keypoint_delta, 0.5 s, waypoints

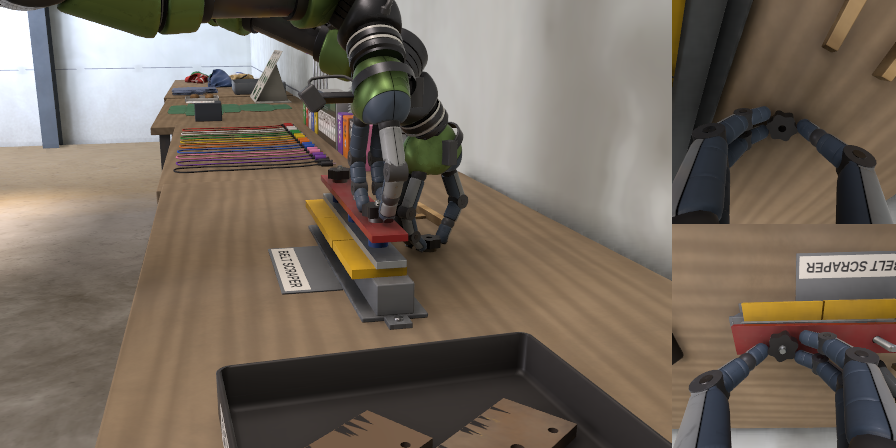R 46 174 760, 0 100 0, -25 0 97, 30, tips 0 -25 145, 12 25 146, -12 18 145. L 123 260 933, 0 100 0, 83 0 56, 29, tips 0 23 145, 12 -23 147, -12 -24 146. Base. Camera 280, 0 25 97, 100 1 0

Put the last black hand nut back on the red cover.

R493462484516501474484501527t500486500i500513500m500520502 L500502500483500488518500511t500478492i500518494m500517495 B500500500
